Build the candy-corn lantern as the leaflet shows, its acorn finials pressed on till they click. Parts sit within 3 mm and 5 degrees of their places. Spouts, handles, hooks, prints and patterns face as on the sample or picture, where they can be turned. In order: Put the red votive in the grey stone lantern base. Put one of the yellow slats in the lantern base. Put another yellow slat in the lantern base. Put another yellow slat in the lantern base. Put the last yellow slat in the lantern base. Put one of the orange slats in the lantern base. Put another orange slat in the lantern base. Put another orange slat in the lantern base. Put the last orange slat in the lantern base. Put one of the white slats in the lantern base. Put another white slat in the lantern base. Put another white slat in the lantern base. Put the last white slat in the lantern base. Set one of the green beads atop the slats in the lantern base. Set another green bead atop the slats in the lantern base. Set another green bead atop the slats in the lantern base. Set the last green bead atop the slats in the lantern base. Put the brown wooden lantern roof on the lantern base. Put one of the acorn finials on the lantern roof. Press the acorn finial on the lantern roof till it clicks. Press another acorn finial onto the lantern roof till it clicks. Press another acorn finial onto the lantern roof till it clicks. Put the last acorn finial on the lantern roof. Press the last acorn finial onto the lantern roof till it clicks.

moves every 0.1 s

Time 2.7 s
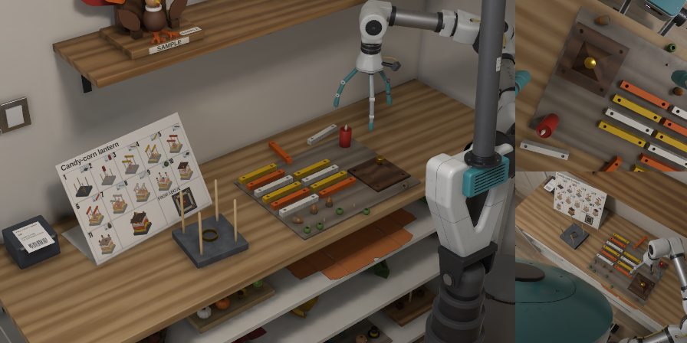C535 R582810776500600500416500445175t500404700i583548700m417548700e670750777

R500499498
R500503499e501508503
R499511499e498523508
R499521500e496539513
R499530500499500499500e495550517
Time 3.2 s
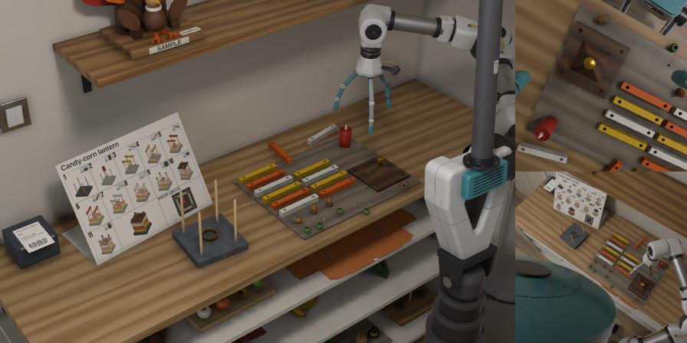C535 R582815776500600500417500445175t500404700i583548700m417548700e669755779

R499534500e494555518
R499533499e495553517
R500526498e496546515
R500520497501500500500e496542514
R501511497e495537512
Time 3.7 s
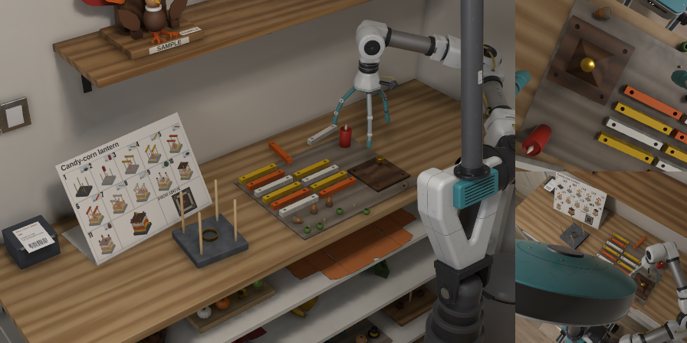C535 R582827776500600499416500445175t500404700i583548700m417548700e667775786

Re495525508
hold
R501498497
R500499498
R499500499500500500500
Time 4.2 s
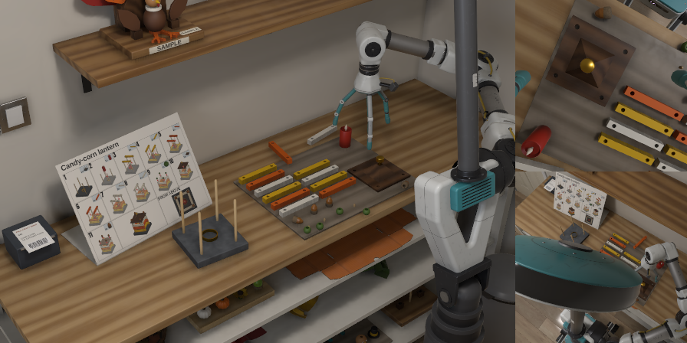C535 R582827776500600500416500445175t500404700i583548700m417548700e665780788

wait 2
R500499499
R501499499 B500501500
R503499499 B500502500
R503499499 B501503500
R504499500 B501504500
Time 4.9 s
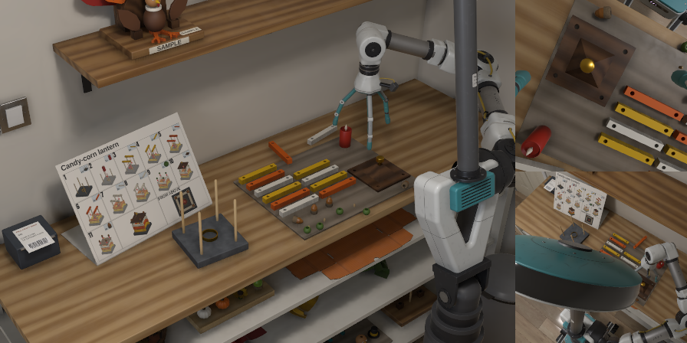C535 R582827776500600500416500445175t500404700i583548700m417548700e665780787

R505499501 B501505500
R506499501 B501506500
R507499501 B501507500
R508499502 B501507500
R510499502 B502508500
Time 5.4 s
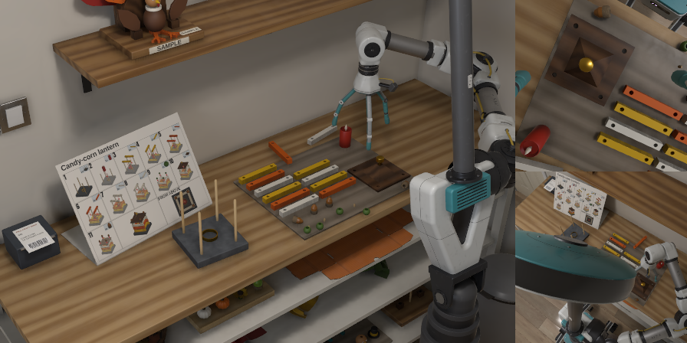C535 R581827775500600500416500445175t500404700i583548700m417548700e665781786

R511499503 B502509500
R511499504 B502510500
R512499503 B502510500
R513499504 B502511500
R514499505 B502511500
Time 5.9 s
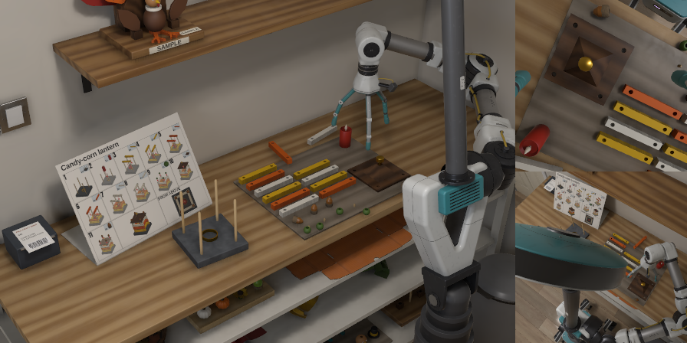C535 R581827775500600500416500445175t500404700i583548700m417548700e665782784

R515499505 B502512500
R516499505 B503513500
R517499505 B503514500
R516499505 B503514500
R518499505 B502514500
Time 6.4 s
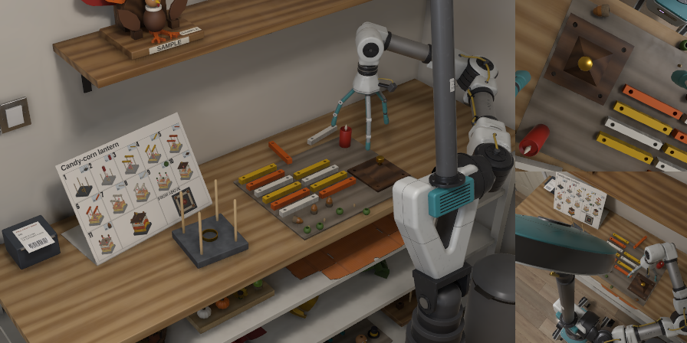C535 R581827775500600500416500445175t500404700i583548700m417548700e664783781

R518499506 B503514499
R519499507 B503515499
R519499507 B503516500
R519499506 B503516500
R520498506 B503516500
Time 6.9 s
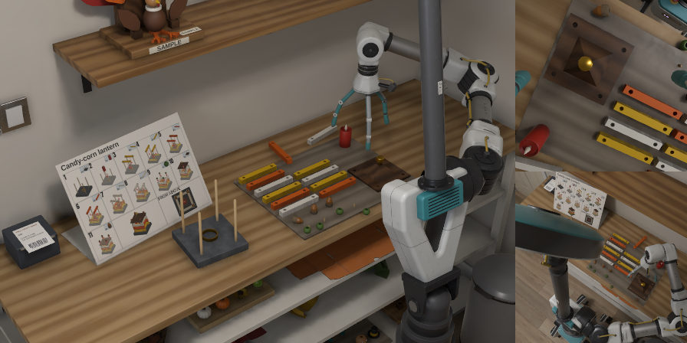C535 R581827775500600500416500445175t500404700i583548700m417548700e664784777

R521499507 B503517500
R521499507 B503517500
R521498507 B503517500
R521498507 B503516500
R521499507 B503516500
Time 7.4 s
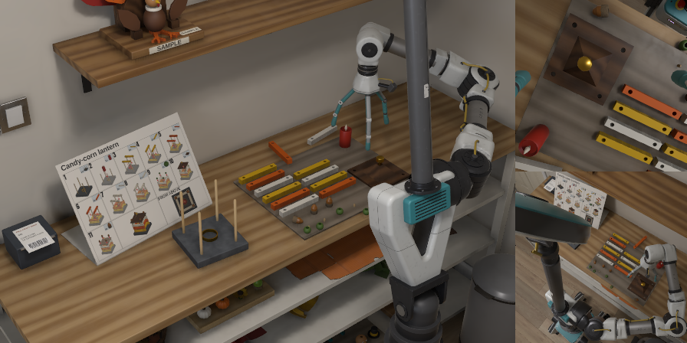C535 R581827775500600500416500445175t500404700i583548700m417548700e663786772

R521499507 B503517500
R521499507 B503517500
R520498507 B503517500
R521498507 B504517500
R521499507 B504516500
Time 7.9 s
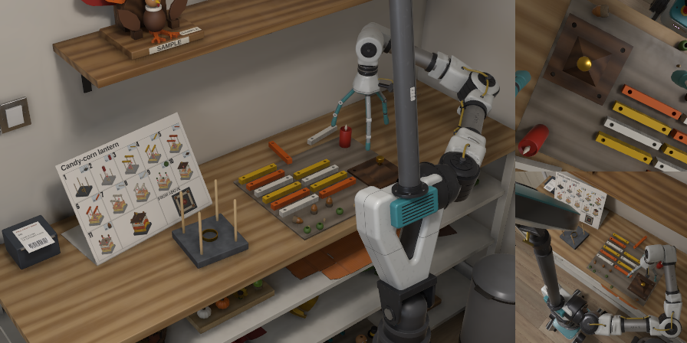C535 R581827775500600500416500445175t500404700i583548700m417548700e662787766

R520499507 B503516500
R521499507 B503516500
R520498506 B503516499
R519499506 B503515499
R519499506 B503515500
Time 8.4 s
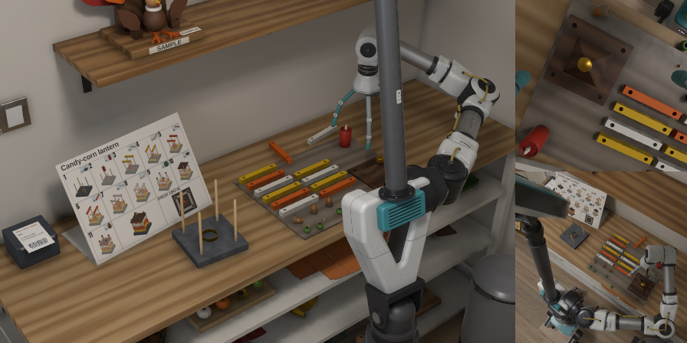C535 R581827775500600500416500445175t500404700i583548700m417548700e661789760

R518499506 B503514500
R517499506 B502514500
R517498505 B502513500
R517498505 B502513500
R515499505 B503512500
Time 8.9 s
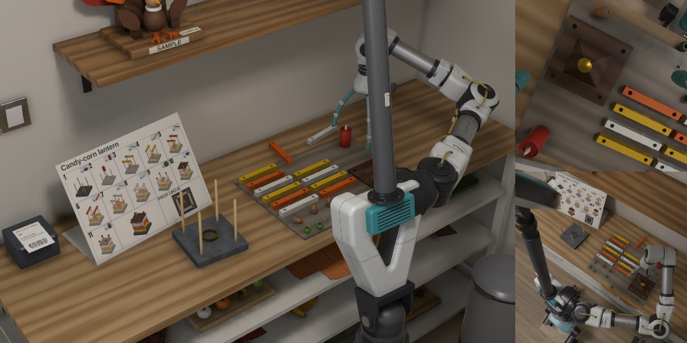C535 R581827775500600500416500445175t500404700i583548700m417548700e659790754

R515499505 B503512500
R514499504 B502511500
R513498504 B501510500
R512498503 B502509500
R511499504 B502509500
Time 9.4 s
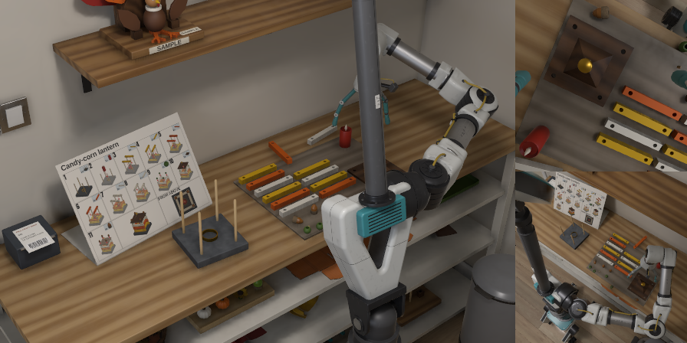C535 R582827775500600500416500445175t500404700i583548700m417548700e658791750

R510499503 B502508500
R509498502 B501507500
R509498501 B501507500
R508499501 B501506500
R506499501 B501505500
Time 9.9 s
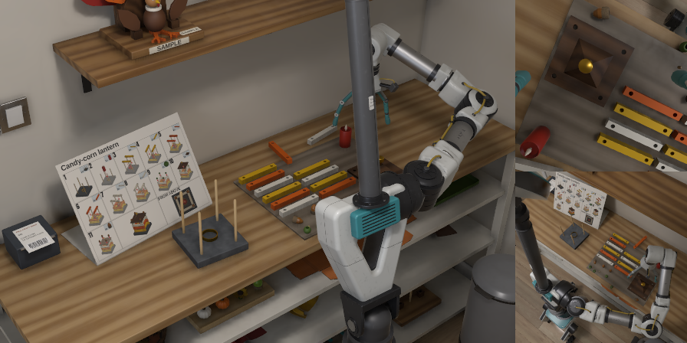C535 R582827775500600500416500445175t500404700i583548700m417548700e657792747

R505499501 B501504500
R504499501 B501503500
R503499500
B500501500
hold
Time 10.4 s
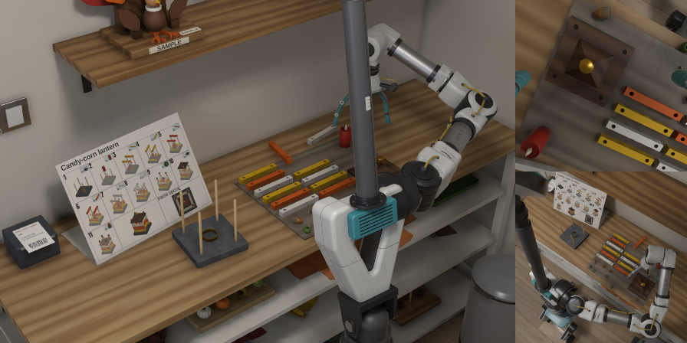C535 R582827775500600500416500445175t500404700i583548700m417548700e656792746

hold
R499498498
R500493499500497500500t500506500i495497500m505497500
R499487501500495500500t500512500i490494500m510494500e500491499
R498484504500493500500t500512500i490494500m510494500e499487499
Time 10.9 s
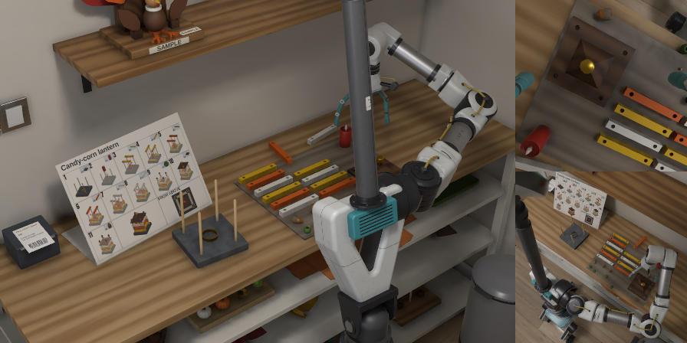C535 R582826775500600500417500444172t500408700i580546700m420546700e656792746

R497484507500492500500t500511500i491495500m509495500e497487500
R497488511500492500500t500511500i490495500m510495500e496491501
R496492514501492500500t500511500i490495500m510495500
R496496515501492500500t500511500i491495500m509495500
R496499516501492500500t500511500i491494500m509494500
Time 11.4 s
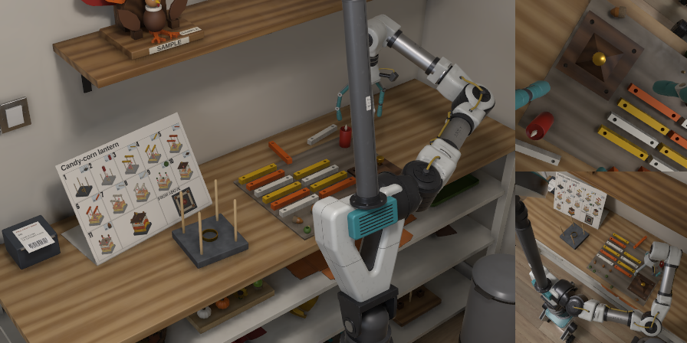C535 R581822780500600500424500435133t500427700i563537700m437537700e653787746

R496502516500492500500t500511500i491494500m509494500
R496503516500492500500t500511500i490494500m510494500
R496504515500492500500t500511500i490495500m510494500
R496504515501492500500t500511500i490494500m510494500
R496505515501492500500t500511500i490494500m510494500
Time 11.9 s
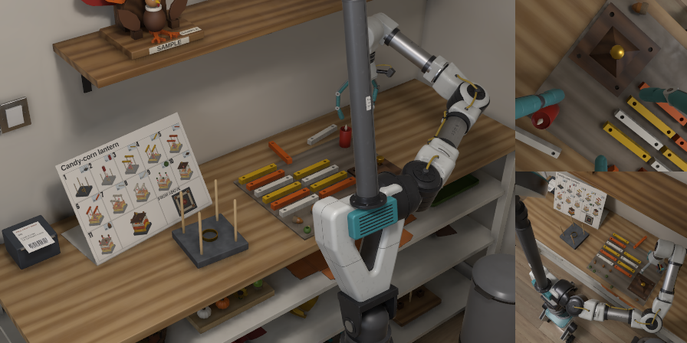C535 R579823787500600499432500426095t500447700i547527700m453527700e650787748

R496505515501492500500t500512500i490494500m510494500
R496505515500492500500t500512500i490494500m510494500
R496505516500492500500t500511500i490494500m511494500
R496505515500491500500t500506499i492496499m508496499
R496505515501491500500t500521495i474485493m525486493
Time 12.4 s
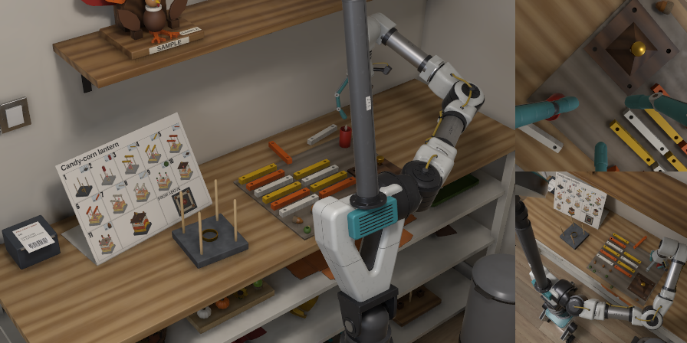C535 R578826794500600499441499419059t500465700i532518700m469518700e647787750

R496505515501492500500t500501500i498499500m501499500
R496505515501492500500
R496505515501492500500
R496505515501492500500
R496505515500492500500
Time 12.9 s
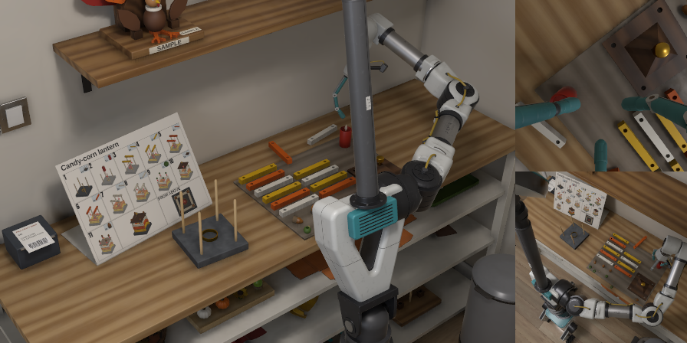C535 R576829801500600500451500413055t500466700i529517700m470517700e644788752

R496505515500492500500
R497505515500492500500
R496505515501492500500
R496506515501492500500
R496507515501492500500
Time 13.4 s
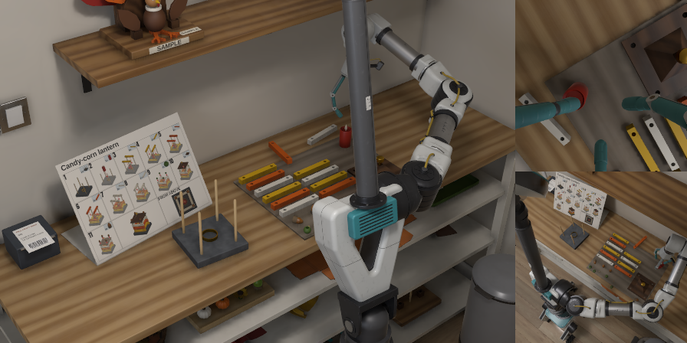C535 R575831808500600500461500408056t500466700i529517700m470517700e640788754

R497508514500492500500
R497508513500492500500
R497509513501492500500
R497509512501492500500
R497511511501492500500
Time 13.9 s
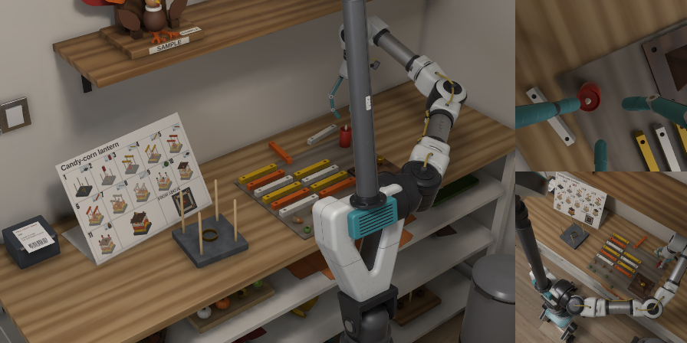C535 R574835814500600500472500404056t500466700i529517700m470517700e636789755

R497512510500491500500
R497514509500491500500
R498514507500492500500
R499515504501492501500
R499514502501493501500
